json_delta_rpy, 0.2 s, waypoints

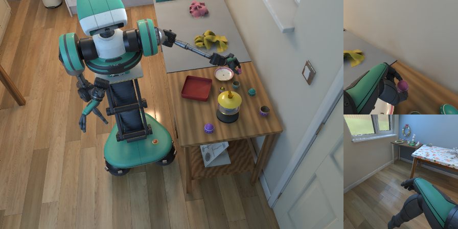R 384 -160 242, 54 10 -84, 18 -98 0, 96, tips 15 -12 123, 21 106 124, 4 106 125, -13 107 122, -28 104 102. L 48 763 71, 39 49 -78, 78 -62 0, 18, tips 15 -23 125, 15 -69 126, 7 -44 67, -10 -40 59, -21 -40 54. Base. Camera 1334 95 1448, -60 9 -79, 22 97 -6

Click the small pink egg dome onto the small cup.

{"right": {"position": {"x": 0.2, "y": 0.1, "z": 0.3}}, "left": {"position": {"x": 27.8, "y": -45.1, "z": 7.1}, "rotation": {"roll": 0.0, "pitch": 0.0, "yaw": -6.5}, "grip": 0.03, "thumb": {"thumb_x": 0.2, "thumb_y": -10.8, "thumb_z": -1.9}, "index": {"index_x": 1.3, "index_y": 10.4, "index_z": -2.4}, "middle": {"middle_x": 0.0, "middle_y": 0.0, "middle_z": -2.7}, "ring": {"ring_x": -0.2, "ring_y": -0.6, "ring_z": -1.2}, "little": {"little_x": 0.0, "little_y": -1.0, "little_z": -1.3}}, "base": {"forward": -0.1, "left": 0.1, "turn_left": 0.0}}
